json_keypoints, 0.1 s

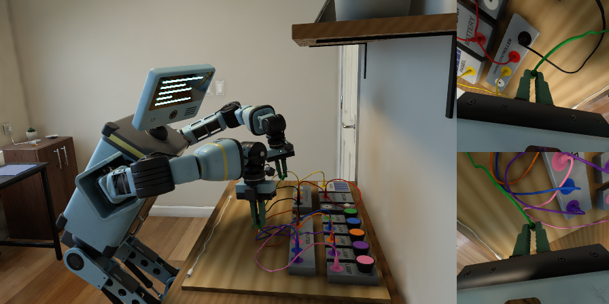R 547 -277 142, 9 -7 -99, 96 -27 10, 11. L 603 116 159, 13 9 -99, -93 -34 -16, 10. Base. Camera 663 -1324 631, -18 95 -25, 98 17 -6
{"right": {"points": [537.1, -268.6, 261.2, 532.5, -273.1, 140.4, 562.2, -281.5, 143.5]}, "left": {"points": [586.7, 105.6, 277.5, 588.6, 110.8, 156.6, 616.9, 121.1, 161.4]}, "base": [0.0, 0.0, 0.000]}

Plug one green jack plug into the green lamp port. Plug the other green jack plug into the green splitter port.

{"right": {"points": [555.7, -263.0, 269.3, 562.0, -250.3, 149.7, 580.9, -256.8, 151.7]}, "left": {"points": [615.7, 91.1, 276.8, 629.6, 80.1, 157.7, 647.6, 88.3, 160.7]}, "base": [-0.1, 0.1, 0.000]}
